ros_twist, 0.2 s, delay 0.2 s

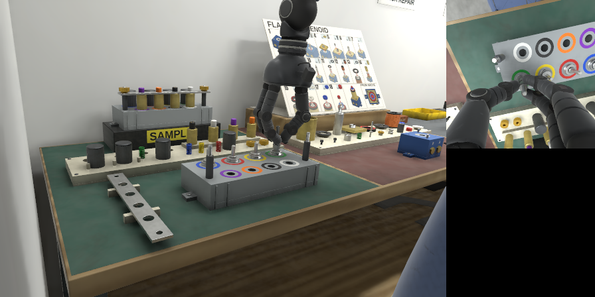R 591 -102 97, 2 5 -100, 26 96 5, 3, tips 0 -13 175, 15 13 177, -15 13 177. Base. Camera 55 386 268, 81 -51 -28, -52 -85 4

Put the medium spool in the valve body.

twist: {linear: {x: 0.001, y: 0.001, z: -0.021}, angular: {x: 0.00, y: 0.00, z: 0.00}}
gripper: {position: 0.000}
thumb: {thumb_x: 0.000, thumb_y: 0.000, thumb_z: 0.000}
index: {index_x: 0.000, index_y: 0.000, index_z: 0.000}
middle: {middle_x: 0.000, middle_y: 0.000, middle_z: 0.000}
cmd_vel: {linear: {x: 0.000, y: 0.000}, angular: {z: 0.00}}
